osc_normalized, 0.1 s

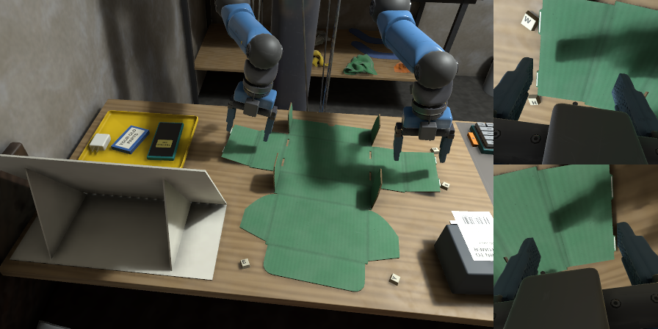R 453 -137 59, 0 -16 -99, -18 -97 15, 88. L 529 277 60, 6 14 -99, -18 -97 -15, 90. Base. Camera 1215 -101 683, -71 -4 -70, -5 100 0

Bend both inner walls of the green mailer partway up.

[-0.010, -0.064, -0.047, 0.073, -0.051, 0.010, -0.06, 0.017, 0.063, -0.039, -0.094, -0.021, 0.000, -0.07, 0.000, 0.000, 0.000]
